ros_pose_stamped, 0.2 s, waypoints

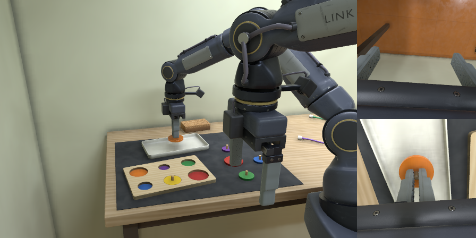R 386 -627 858, 0 1 -100, 0 100 1, 7. L 371 -72 1012, 0 0 -100, 0 100 0, 110. Camera 572 325 1273, -19 -92 -35, -98 21 -1
right_pose: {position: {x: 0.3859, y: -0.6267, z: 0.8579}, orientation: {x: -0.001, y: 1.000, z: 0.003, w: 0.001}}
right_gripper: {position: 0.0067}
left_pose: {position: {x: 0.3711, y: -0.0722, z: 1.0118}, orientation: {x: 0.000, y: -1.000, z: -0.001, w: 0.001}}
left_gripper: {position: 0.1100}

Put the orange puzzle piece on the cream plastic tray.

right_pose: {position: {x: 0.3859, y: -0.6274, z: 0.8567}, orientation: {x: -0.001, y: 1.000, z: -0.001, w: 0.000}}
right_gripper: {position: 0.0000}
left_pose: {position: {x: 0.3710, y: -0.0721, z: 1.0117}, orientation: {x: 0.000, y: -1.000, z: -0.001, w: 0.001}}
